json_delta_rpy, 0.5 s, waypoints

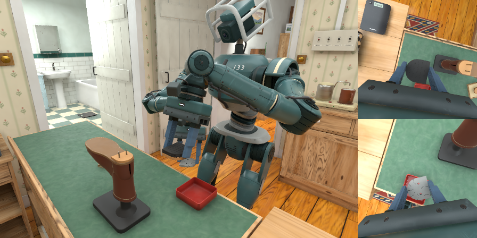R 439 78 953, 30 20 -93, 53 -85 -1, 53. L 605 196 1099, 36 2 -93, 3 -100 -1, 54. Base. Camera 923 530 1335, -66 -68 -33, -72 70 0

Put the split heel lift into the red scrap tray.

{"right": {"position": {"x": -32.4, "y": 11.2, "z": -80.6}, "rotation": {"roll": 0.6, "pitch": 0.2, "yaw": 9.4}, "grip": 0.40}, "left": {"position": {"x": 0.0, "y": 0.0, "z": 0.1}, "rotation": {"roll": -0.1, "pitch": 0.0, "yaw": -0.1}, "grip": 0.40}, "base": {"forward": -0.1, "left": 0.1, "turn_left": 0.0}}
